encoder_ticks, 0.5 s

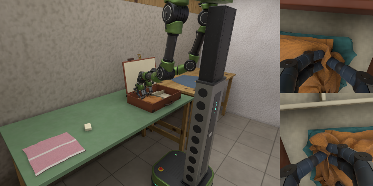R joints -23 5 74 -11 -48 -150, 489 -44 61, -14 9 -99, -99 -1 14, 0, tips 0 -8 142, 12 8 144, -12 7 144. L joints -21 2 77 -9 -48 -154, 478 64 59, -14 -9 -99, 99 -2 -14, 3, tips 0 9 143, 12 -11 146, -12 -11 145. Torso joints 820. Base. Camera -514 1168 665, 63 -69 -35, -73 -68 2
1785,2105,2894,1923,1497,337,0,0,-8,142,12,8,144,-12,7,144,1811,2076,2926,1948,1498,297,3,0,9,143,12,-11,146,-12,-11,145,820,0,0,2048

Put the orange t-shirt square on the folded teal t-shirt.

1783,2103,2894,1906,1522,349,27,0,-23,145,12,21,147,-12,21,147,1805,2072,2928,1918,1522,322,30,0,23,146,12,-21,146,-12,-27,147,820,0,0,2048
